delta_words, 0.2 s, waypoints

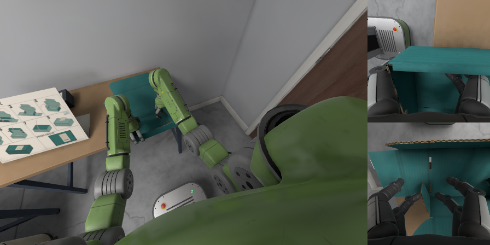R -106 627 463, -2 100 3, -90 0 -43, 85, tips 18 -58 147, 18 43 146, -18 21 145, -18 -25 146. L -266 674 343, 5 100 -3, -43 5 90, 79, tips 22 45 145, 18 -49 146, -18 -49 146, -18 47 146. Base. Camera 693, 0 85 53, 100 0 0

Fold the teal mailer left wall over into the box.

R right 12 up 18 near 2 tipaway 2 ccw 10 open 5t501500500i500504500m500525501r500471499 L right 4 down 21 near 5 tipnear 1 tipright 2 open 1t499504501i500503501m500501501r500504502 B500500500
